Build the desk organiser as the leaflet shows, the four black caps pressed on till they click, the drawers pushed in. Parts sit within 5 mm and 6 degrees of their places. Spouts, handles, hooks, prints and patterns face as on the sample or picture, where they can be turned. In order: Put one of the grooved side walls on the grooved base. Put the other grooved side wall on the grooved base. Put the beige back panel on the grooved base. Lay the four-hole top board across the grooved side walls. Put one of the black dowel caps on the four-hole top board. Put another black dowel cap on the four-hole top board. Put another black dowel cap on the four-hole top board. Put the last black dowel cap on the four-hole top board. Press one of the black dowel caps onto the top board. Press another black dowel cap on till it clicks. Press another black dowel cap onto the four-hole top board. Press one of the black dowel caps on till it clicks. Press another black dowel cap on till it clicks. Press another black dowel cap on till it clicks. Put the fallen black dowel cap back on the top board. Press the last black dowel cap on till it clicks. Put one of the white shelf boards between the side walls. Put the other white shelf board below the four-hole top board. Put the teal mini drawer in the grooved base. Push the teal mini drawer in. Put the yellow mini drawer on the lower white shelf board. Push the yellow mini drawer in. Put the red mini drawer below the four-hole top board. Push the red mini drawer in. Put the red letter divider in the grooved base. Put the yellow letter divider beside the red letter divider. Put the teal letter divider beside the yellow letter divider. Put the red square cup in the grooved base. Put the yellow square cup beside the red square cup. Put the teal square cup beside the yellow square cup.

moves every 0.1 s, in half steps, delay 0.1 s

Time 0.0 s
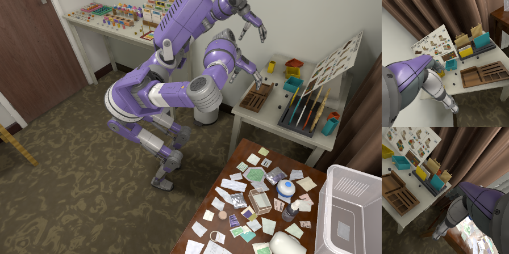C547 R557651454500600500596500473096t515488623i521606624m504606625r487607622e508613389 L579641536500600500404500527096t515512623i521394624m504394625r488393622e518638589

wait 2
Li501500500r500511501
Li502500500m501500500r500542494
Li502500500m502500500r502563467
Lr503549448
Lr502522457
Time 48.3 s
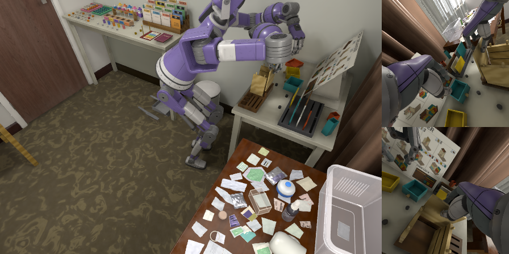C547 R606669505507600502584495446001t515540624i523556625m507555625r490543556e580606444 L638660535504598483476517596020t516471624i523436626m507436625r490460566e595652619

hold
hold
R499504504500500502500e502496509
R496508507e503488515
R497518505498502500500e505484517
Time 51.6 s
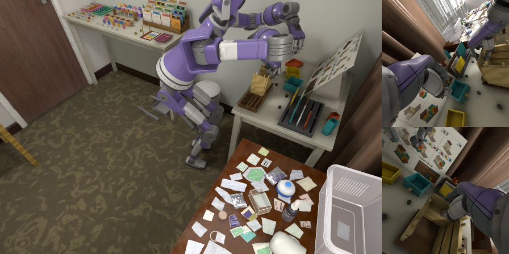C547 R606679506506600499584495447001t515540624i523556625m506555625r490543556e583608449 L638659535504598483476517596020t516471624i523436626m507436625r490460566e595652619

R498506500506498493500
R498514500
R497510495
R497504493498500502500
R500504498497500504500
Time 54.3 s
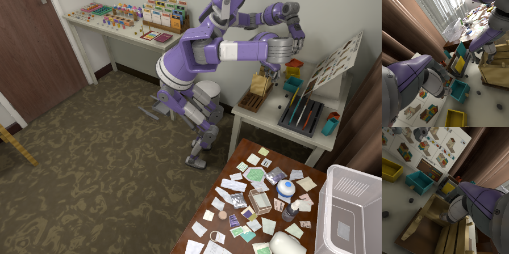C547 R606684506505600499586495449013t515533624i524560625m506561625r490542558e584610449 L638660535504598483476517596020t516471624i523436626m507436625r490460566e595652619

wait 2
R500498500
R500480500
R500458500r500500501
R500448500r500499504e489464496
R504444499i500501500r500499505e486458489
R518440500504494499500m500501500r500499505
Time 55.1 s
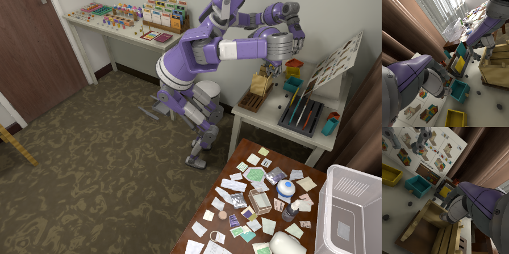C547 R606675506505600500586495449013t515533624i524560625m506561625r490541561e582606448 L638660535504598483476517596020t516471624i523436626m507436625r490460566e595652619

R536440502511486498500r500499504
R558448498515478499500
R570462490518472500500
R570470470518468500500e454512425
R556474448518466500500e442516416 L502500492502498500500t499498500i500502500m499502500
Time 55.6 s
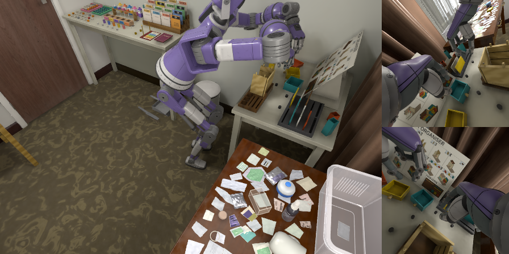C547 R619662506504599512593500464014t515533624i524561625m506562625r490540566e576602438 L638660535504598483476517596020t516471624i523436626m507436625r490460566e595652619

R527482428516466499500e427524409 L511500457505486503500t500494499i500503499
R502492415513466499500e413532406 L522504417509474506500t500498500i500501500
R482500408509464498500e407532417 L524516395511466508500t500494498i500503499m500502499
R478500412507464497500e405528429 L522526394511464508500t500501500i500499500m501500500
R475498417503464496500 L519532398511466506500
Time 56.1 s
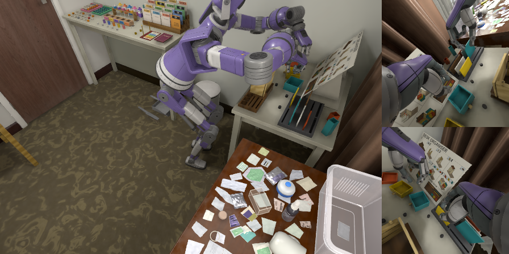C547 R623659488500597523600502492014t515533624i524561625m506562625r490540566e556608416 L641661520502599489461511591014t515467624i523438625m506438625r490460566e604652606

R475498417499462496500 L520536396513466507500m500499501
R478498422497464495500 L520536396511466506500
R481498425495464493500 L520538396511464506500
R483496427494466491500 L521540400511466506500
R485494427492466488500 L519542402511466506500
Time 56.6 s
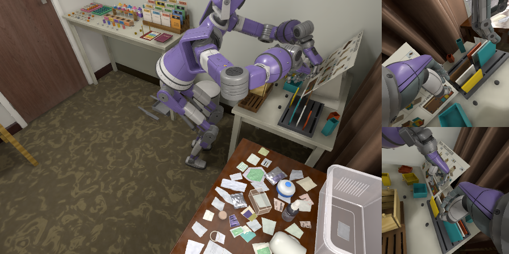C547 R616659465497598521596497527014t515533624i524561625m506562625r490540566e535615404 L646671491495600501432496573016t515468624i523437625m506437625r490460566e612653577

R486494430491466486500e453508490 L516550405511466506500
R490492430491466484500 L514554415511468506500
R492492431491468484500 L509540447507480504500
R490498432492468482500
R483510443492468482500
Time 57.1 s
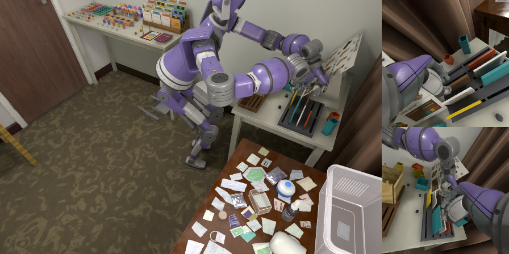C547 R613657446505599514583488555014t515533624i524561625m506562625r490540566e523618401 L650682472489599508417486554016t515468624i523437625m506437625r490460566e610651550

R478520457494470482500 L500502502498500500500
R483518474496480489500
R494508489
hold
hold
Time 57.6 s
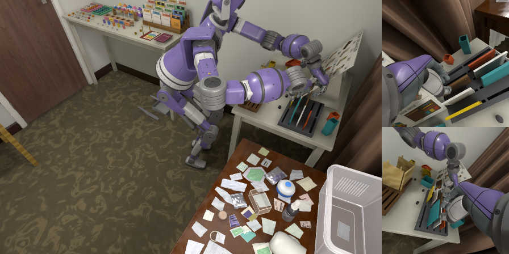C547 R610660438513598513571482568014t515533624i524561625m506562625r490540566e516622401 L650683472489599507417487554016t515468624i523437625m506437625r490460566e610651550

hold
L498510500500500502500
L498524500
L498540500
L500546500t500498500i500502500m500503500
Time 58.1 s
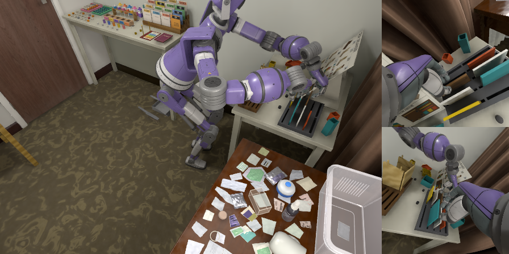C547 R610660438512598512571482568014t515533624i524561625m506562625r490540566e517622401 L649686472488599507417486554016t515468624i523437625m506437625r490460566e610652550

L500536500t500496500i500504500m500505500
L500520500m500505500
L500508500t500497500i500504500m500505500
Lt500497500i500504500m500505500
Lt500497500i500504500m500505500
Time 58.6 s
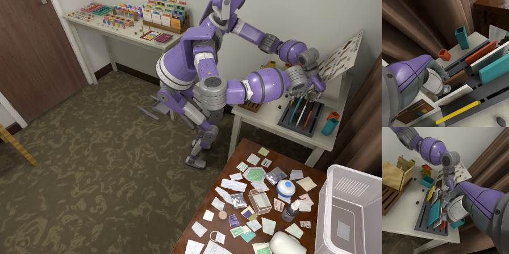C547 R610660438512598512571482568014t515533624i524561625m506562625r490540566e517622401 L649692472488599507417486554007t515464624i523441625m506443626r490460566e608656551

Lt500501500i500505500m500501499
L500494500i500505500m500500499
L500482500t500498500i500501500m500502499e506484499
L500454500t500490497i499502498m500505498r500500499
L500436500t501484495i499505497m499508497r500500497
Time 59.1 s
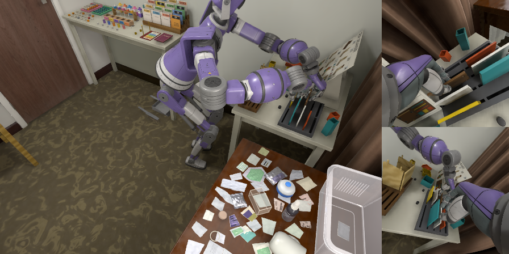C547 R610660438512598512571482568014t515533624i524561625m506562625r490540566e517621401 L649689472488599507417486554004t515465625i524446626m506446625r490460566e609655551

L500454500t502482493i498507497m499509496
L498480498t502484494i498508497r500500497
Lr500500497
L500500500t501485495
Lr500500497
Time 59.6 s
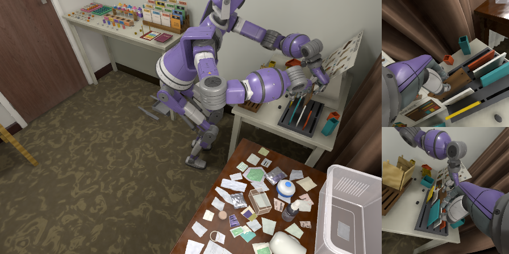C547 R610660438512598512571482568014t515533624i524561625m506562625r490540566e517621401 L649682472488599507417486554001t516462624i523445625m506447625r490460561e610650550

hold
L500496500500500498500r500499497
L495480503497494487500
L491464506491488474500
L490456510491486467500r500499499
L488454510489486465500
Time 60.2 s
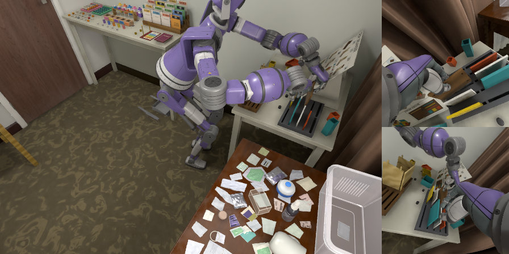C547 R610660438512598512571482568014t515533624i524561625m506562625r490540566e517621401 L649679472495600505415493552001t515462624i523445625m506447625r490459557e611651553

L487454512487486467500
L485456513487486467500r500499499
L484458517486486468500e504500521
L480458518486486468500
L479460524484486468500
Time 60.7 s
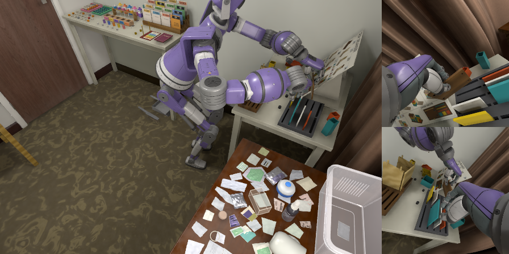C547 R610660438512598513571482568014t515533624i524561625m506562625r490540566e517621401 L646666475528596494412529538001t515462624i523445625m506447625r490457556e611653559

L474466527484486468500
L469472532482488468500
L462480537482490468500
L458494542480492469500
L456504544480494467500e489526543
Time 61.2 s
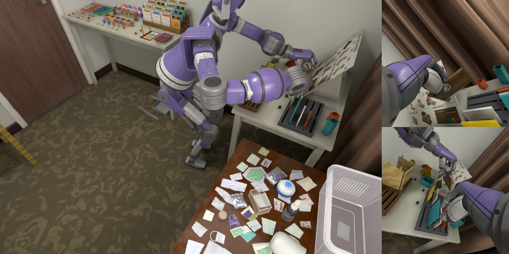C547 R610660438512598513571482568014t515533624i524561625m506562625r490540566e517621401 L640657483556581484422558521001t515462624i523445625m506447625r490457556e611656565

L454512545480498467500e486526546
L450518545480500467500
L448522544482504468500e467550552
L446524544485506466500e451564559
L446524544487510467500e447558567
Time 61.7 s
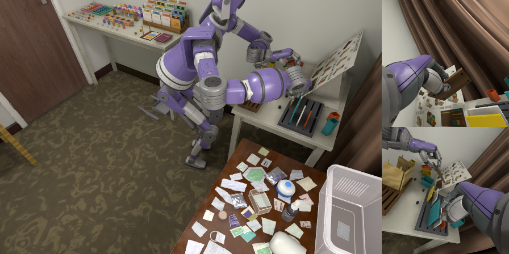C547 R610660438512598513571482568014t515533624i524561625m506562625r490540566e517621401 L628658494577557472442582507001t515462624i523445625m506447625r490457556e606666578

L444522543487512467500e457534569
L442520543491514465500e468512567
L442516541493516464500e474500564
L443512539497516465500t500486495m499509495e479494559
L441510537500516463500e480492555
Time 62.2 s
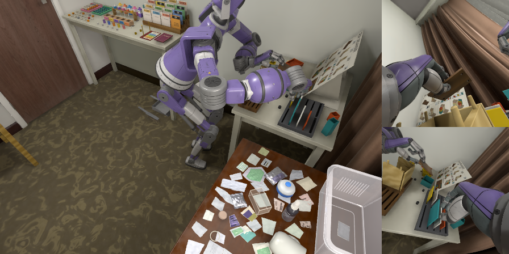C547 R610660438512598513571482568014t515533624i524561625m506562625r490540566e517621401 L613662505586528458471596502001t515462624i523445625m506447625r490457556e595674596

L444504533502516464500e484486548
L442502533503516466500e487484544
L435504535504512470500e484490538
L434510533505508478500e480502528
L455526519503504486500e483510513
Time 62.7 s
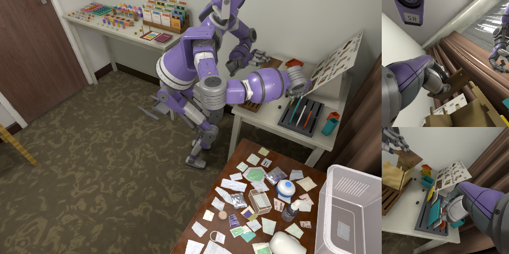C547 R610660438512598513571482568014t515533624i524561625m506562625r490540566e517621401 L596662515584502446501600505001t515462624i523445625m505447625r490457556e590671608

L483542503e489514496
L499536496
L503520496
L502508498
hold
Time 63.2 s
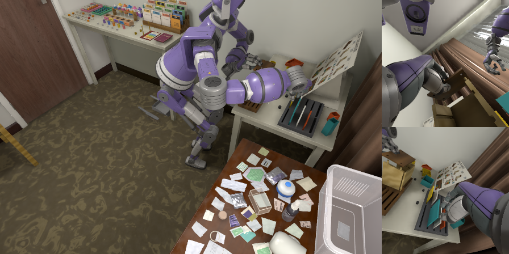C547 R610660438512598512571482568014t515533624i524561625m506562625r490540566e517621401 L590669517583497444507600506001t515462624i523445625m505447625r490457556e587673609

hold
hold
L502502500
L502506498498500500500
L504508499
L504508499498500498500
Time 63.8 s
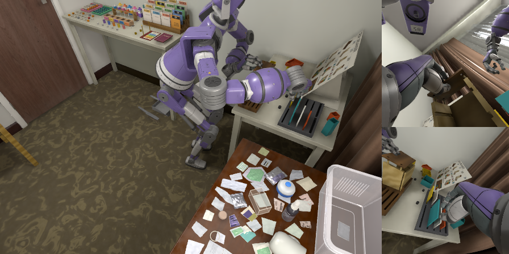C547 R610660438512598512571482568014t515533624i524561625m506562625r490540566e517621401 L591670516583497444507600506001t515462624i523445625m505447625r490457556e587674608

L502510500498500498500
L500512500
L500516500
L500518498
L500520498
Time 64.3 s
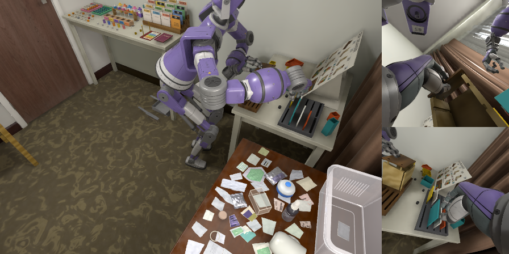C547 R610660438512598512571482568014t515533624i524561625m506562625r490540566e517621401 L591673516583495444509600504001t515462624i523445625m505447625r490457556e587674608

R500500500 L500518500
L502514500
Lt500488496i499510496m500512494
hold
hold
L502504500
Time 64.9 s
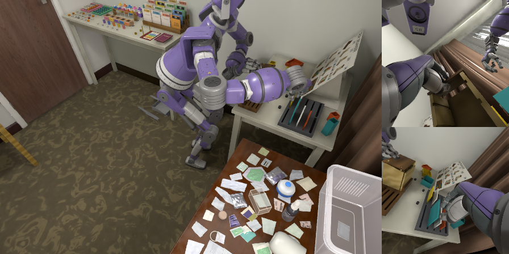C547 R610660438512598512571482568014t515533624i524561625m506562625r490540566e517621401 L591675516583494444509600504001t515460624i524443626m506445626r490457556e586676607

L502498500
L500492500
L500490500500500500500
L500492500
Lt500484494i498507497m499508495
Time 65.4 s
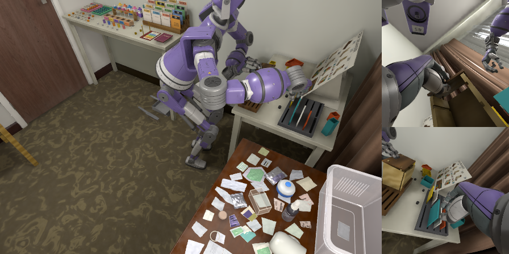C547 R610660438512598512571482568014t515533624i524561625m506562625r490540566e517621401 L591673516583495444508600504001t515463624i524447625m506448625r490457556e586675608

hold
hold
L500488500503498507500
L500480498505498515500e505494505
L500476498506498520500
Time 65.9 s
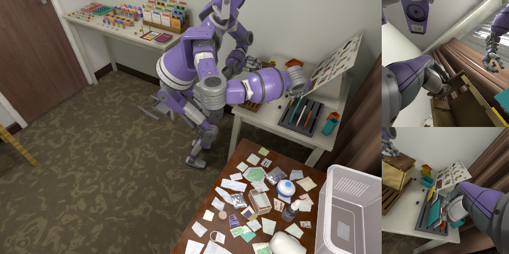C547 R610660438512598512571482568014t515533624i524561625m506562625r490540566e517621401 L591672516583497445507600505001t514463624i523447625m505447624r490457556e586675608

L500478500505500517500
L498486500504500511500
L500494500
hold
hold
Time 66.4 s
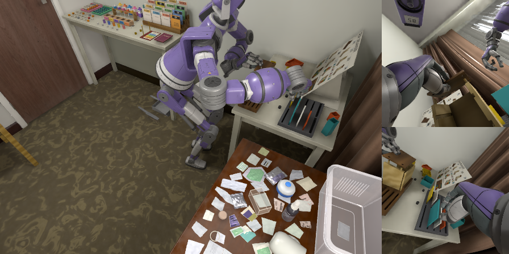C547 R610660438512598512571482568014t515533624i524561625m506562625r490540566e517621401 L591668516583509445495599509001t514463624i523447625m505447625r490457556e587674609

Lt502485494m500509495
hold
hold
L500504500498500500500
L500508502494502499500
L500510502494502501500
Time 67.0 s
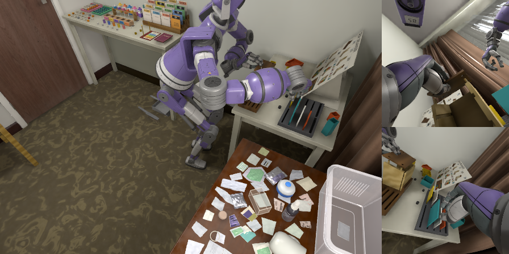C547 R610660438512598512571482568014t515533624i524561625m506562625r490540566e517621401 L591668516583509445495599509001t515463624i523447625m506447624r490457556e587674609

L502510502496502501500
L502512500496500499500
L500514500
L500516500500500500500
L500516500
